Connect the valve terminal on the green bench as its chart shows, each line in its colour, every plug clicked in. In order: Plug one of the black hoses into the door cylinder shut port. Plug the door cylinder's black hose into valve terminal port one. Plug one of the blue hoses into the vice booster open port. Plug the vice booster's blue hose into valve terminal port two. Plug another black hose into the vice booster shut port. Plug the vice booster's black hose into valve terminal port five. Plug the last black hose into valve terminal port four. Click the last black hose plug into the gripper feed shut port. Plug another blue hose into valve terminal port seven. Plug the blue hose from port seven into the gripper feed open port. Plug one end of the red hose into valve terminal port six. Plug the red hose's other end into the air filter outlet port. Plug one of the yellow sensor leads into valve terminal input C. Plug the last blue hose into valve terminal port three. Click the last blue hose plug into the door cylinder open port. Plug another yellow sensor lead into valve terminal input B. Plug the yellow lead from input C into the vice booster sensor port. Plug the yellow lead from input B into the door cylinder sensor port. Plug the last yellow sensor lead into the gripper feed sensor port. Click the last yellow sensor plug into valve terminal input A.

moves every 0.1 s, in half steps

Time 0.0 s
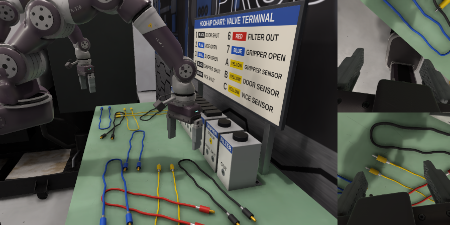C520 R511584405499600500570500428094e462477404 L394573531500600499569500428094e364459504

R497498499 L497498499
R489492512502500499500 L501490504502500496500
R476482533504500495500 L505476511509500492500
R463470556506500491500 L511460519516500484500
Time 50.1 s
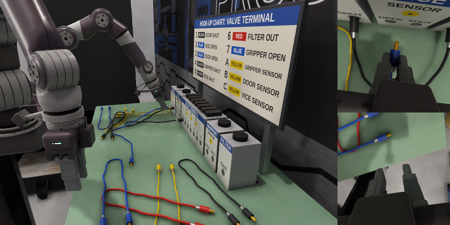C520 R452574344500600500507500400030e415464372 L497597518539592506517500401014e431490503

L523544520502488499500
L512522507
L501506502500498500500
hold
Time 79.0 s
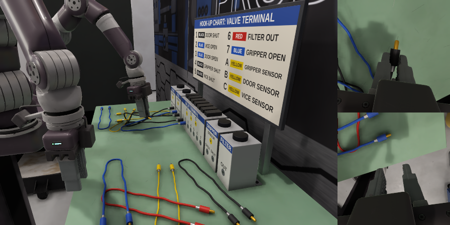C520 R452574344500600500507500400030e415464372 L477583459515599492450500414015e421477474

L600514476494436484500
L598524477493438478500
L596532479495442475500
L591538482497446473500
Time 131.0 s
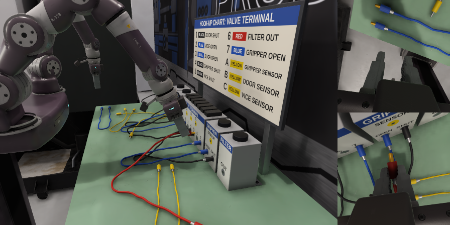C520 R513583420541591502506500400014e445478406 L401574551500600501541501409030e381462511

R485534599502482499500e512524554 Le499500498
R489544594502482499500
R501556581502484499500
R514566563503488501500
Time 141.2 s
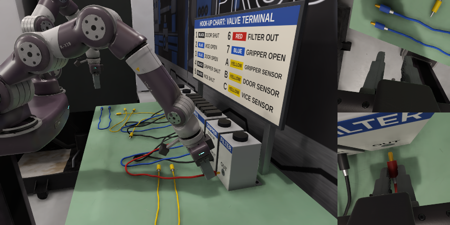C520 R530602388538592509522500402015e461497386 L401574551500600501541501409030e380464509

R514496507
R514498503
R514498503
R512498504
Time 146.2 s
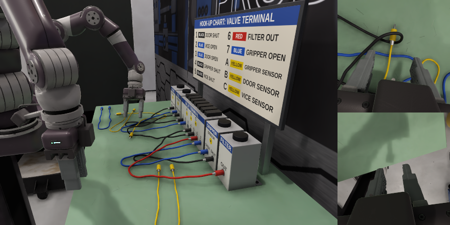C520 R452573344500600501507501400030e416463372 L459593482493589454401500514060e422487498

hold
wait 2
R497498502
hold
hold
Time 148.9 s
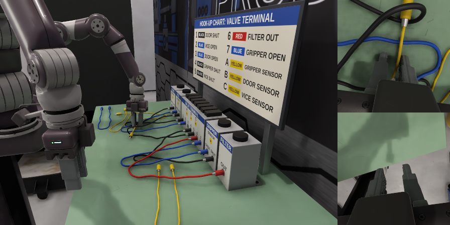C520 R452573344500600501507501400030e416463372 L462610489497598480401500517022e428494495

L498506501
L498502501
hold
L498500501500500500478
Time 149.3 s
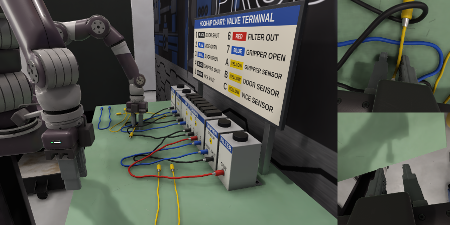C520 R452573344500600501507501400030e416463372 L462611489497598480401500517022e428495495

hold
hold
hold
hold
hold
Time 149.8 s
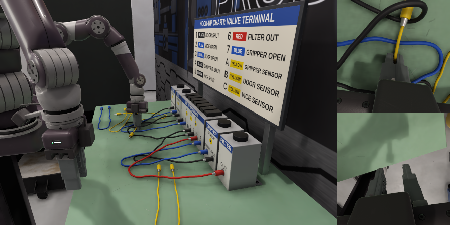C520 R452573344500600501507501400030e416463372 L462611489497598480401500517004e428495495

L500490517
L501482538
L502482564
R497498502 L498486579
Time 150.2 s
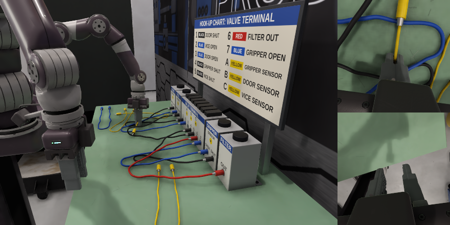C520 R452573344500600501507501400030e416463372 L463608498497598479401500517004e427494499

L481480573
L462470555
L442460517
L429456485
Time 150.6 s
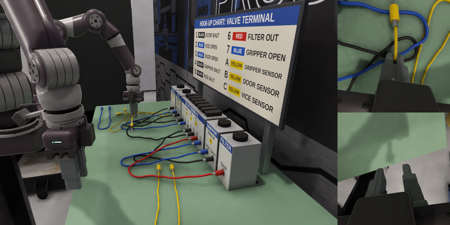C520 R452573345500600501507501400030e416463372 L454602506498598480401501517004e421489505

L427458460501502502500
L436468444
L450482430
L464496418
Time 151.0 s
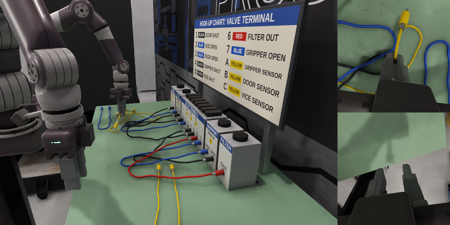C520 R452573344500600501507501400030e416463372 L443596494497598481402501517004e412480497

L472508412
L475518416
L478540431
L483560449
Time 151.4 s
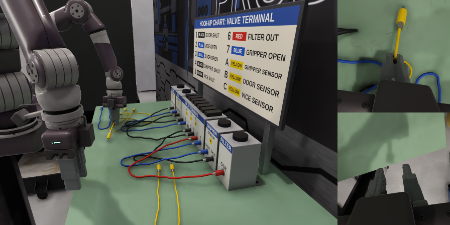C520 R452573344500600501507501400030e416463372 L438603478496598481402500518004e413481488

L489558469
L494544484499500498526
L497524492
hold
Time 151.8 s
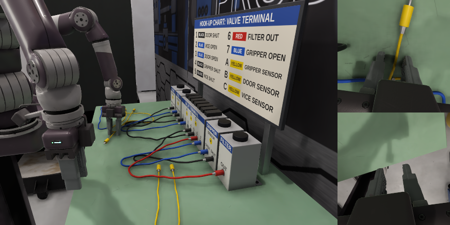C520 R452573344500600501507501400030e416463372 L437611475496598480402500518030e417489486

hold
L498494501
L498476501
Re499500498 L498454501e486460500
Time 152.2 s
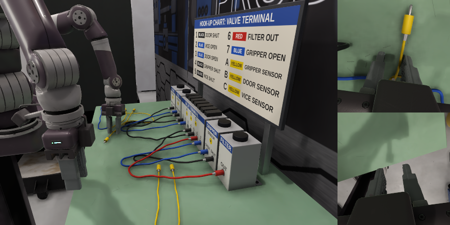C520 R452573344500600501507501400030e416463372 L437608475497598480402500518030e416487486

L497428499
L497416499
L497442499
L498478501
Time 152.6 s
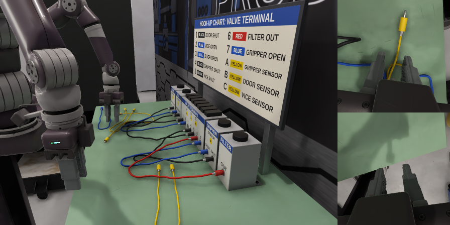C520 R452573344500600501507501400030e416463372 L437594474497598480402501518030e409476485

hold
L498500501
L496498501498500501530
R498498501 L488496496485498503500
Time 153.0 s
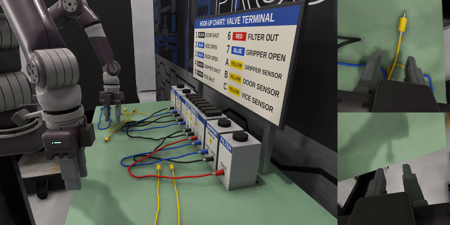C520 R452573344500600501507501400030e416463372 L437594474496598479402500518056e409475485

L482494491470496506500
L478494488463496506500
L481492489465498505500
L488494493478498503500
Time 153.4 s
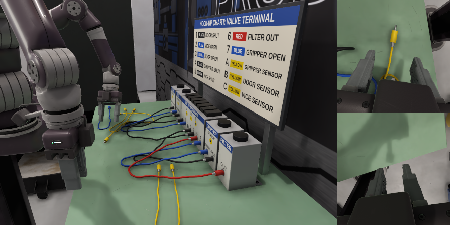C520 R452573344500600501507501400030e416463372 L433593472494589456401501515060e408478492

L496496498
L497498499498500501500
hold
L500502500500500500470
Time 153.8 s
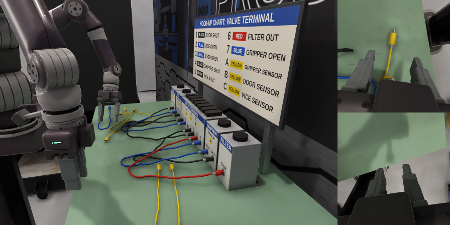C520 R452573344500600501507501400030e416463372 L433593472493589454401500515060e408479493

L499512491
L498524479
L500536468498500501500
L502546463
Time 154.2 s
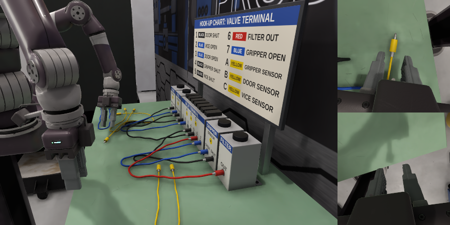C520 R452573344500600501507501400030e416463372 L434599466493588454401500515030e412482491

L501554466497498499500
L498556475496498498500
L498544489
L498526497
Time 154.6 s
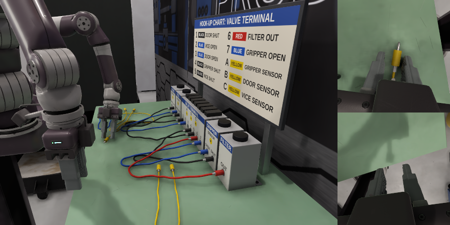C520 R452573344500600501507501400030e416463372 L434610462493587452401500514030e417492489

L498514501
L498508501
L498510501500500500500
hold
hold
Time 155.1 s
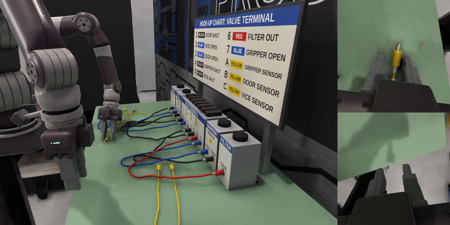C520 R452573344500600501507501400030e416463372 L434610462493587452401500514029e418493489

L497508502
L495506503500500500470
hold
hold
hold
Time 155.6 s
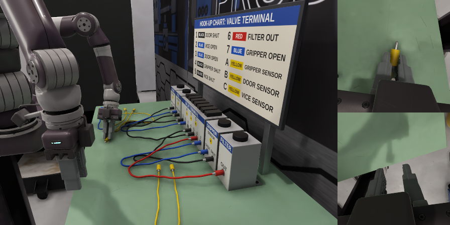C520 R452573344500600501507501400030e416463372 L434610462493587451401500514013e418493489

L497502502502500499500
L498484504513498498500
L502458506525494498500
L513430505534484497500
